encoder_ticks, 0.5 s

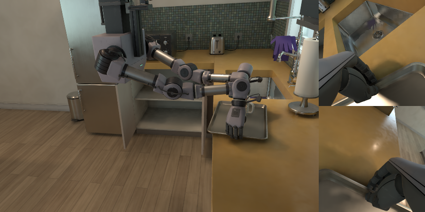R joints 60 -14 35 -32 -100 106, 673 -189 930, 7 21 -98, -11 -97 -21, 1, tips 15 39 123, 21 55 125, 5 55 125, -12 60 122, -31 60 109. L joints 61 -15 33 -32 -100 106, 674 188 930, 6 -20 -98, 10 -97 21, 1, tips 14 -40 124, 21 -56 125, 5 -56 125, -12 -61 122, -31 -61 109. Torso joints 516. Base. Camera 704 -1210 1528, -35 84 -41, 93 36 -6
2729,1885,2443,1687,906,3256,1,15,39,123,21,55,125,5,55,125,-12,60,122,-31,60,109,2738,1883,2425,1686,912,3255,1,14,-40,124,21,-56,125,5,-56,125,-12,-61,122,-31,-61,109,516,0,0,2048

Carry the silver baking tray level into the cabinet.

2743,1882,2454,1684,884,3252,0,19,66,110,20,38,117,5,47,121,-12,55,120,-31,58,109,2751,1881,2437,1685,889,3250,0,19,-69,109,20,-39,118,5,-46,121,-12,-57,120,-31,-59,109,516,0,0,2048
